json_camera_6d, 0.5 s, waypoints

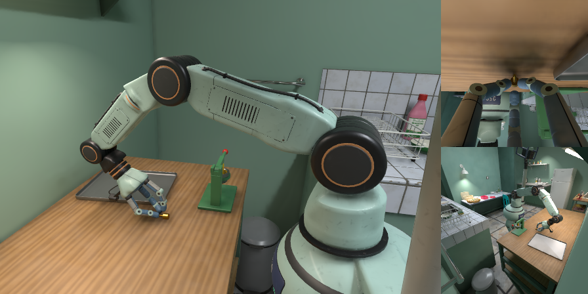R -186 189 821, 65 75 15, 52 -58 63, 15, tips 0 -15 146, 14 7 146, -14 8 146. Base. Camera 1324, 4 -93 -36
{"arm": {"position": [-0.186, 0.189, 0.821], "rotation": [-0.559, 0.329, 0.761, 0.518, -0.578, 0.630], "gripper": 0.015, "thumb": [0.000, -0.015, 0.146], "index": [0.014, 0.007, 0.146], "middle": [-0.014, 0.008, 0.146]}, "base": [0.000, 0.000, 0.000]}

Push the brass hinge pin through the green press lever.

{"arm": {"position": [-0.182, 0.185, 0.819], "rotation": [-0.615, 0.253, 0.747, 0.550, -0.541, 0.636], "gripper": 0.018, "thumb": [0.000, -0.017, 0.146], "index": [0.015, 0.008, 0.146], "middle": [-0.015, 0.008, 0.146]}, "base": [0.000, 0.000, 0.000]}
